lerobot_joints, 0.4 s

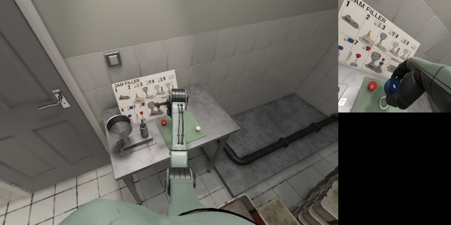R joints -44 30 89 2 -82 -4, 546 492 164, 1 1 -100, 67 75 1, 47, tips 20 22 149, 31 88 150, 8 89 150, -13 51 68. Torso joints 694. Base. Head 45 48. Camera 86 56 853, 48 47 -74, 70 -71 0
{"j1.pos": -44.2, "j2.pos": 30.2, "j3.pos": 89.5, "j4.pos": 2.4, "j5.pos": -81.9, "j6.pos": -3.7, "grip.pos": 41, "thumb_x.pos": 19.7, "thumb_y.pos": 22.4, "thumb_z.pos": 148.6, "index_x.pos": 30.8, "index_y.pos": 87.8, "index_z.pos": 149.9, "middle_x.pos": 8.2, "middle_y.pos": 88.9, "middle_z.pos": 149.6, "ring_x.pos": -13.4, "ring_y.pos": 50.7, "ring_z.pos": 67.8, "t1.pos": 694.0, "forward.pos": 0.0, "left.pos": 0.0, "turn_left.pos": 0.0, "pan.pos": 44.6, "tilt.pos": 47.9}

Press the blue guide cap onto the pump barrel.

{"j1.pos": -51.7, "j2.pos": 29.1, "j3.pos": 101.0, "j4.pos": -2.0, "j5.pos": -93.0, "j6.pos": 2.5, "grip.pos": 28, "thumb_x.pos": 21.9, "thumb_y.pos": 54.6, "thumb_z.pos": 140.4, "index_x.pos": 28.8, "index_y.pos": 71.3, "index_z.pos": 146.1, "middle_x.pos": 7.9, "middle_y.pos": 72.4, "middle_z.pos": 144.6, "ring_x.pos": -13.4, "ring_y.pos": 51.1, "ring_z.pos": 67.1, "t1.pos": 694.0, "forward.pos": 0.0, "left.pos": 0.0, "turn_left.pos": 0.0, "pan.pos": 44.5, "tilt.pos": 47.9}
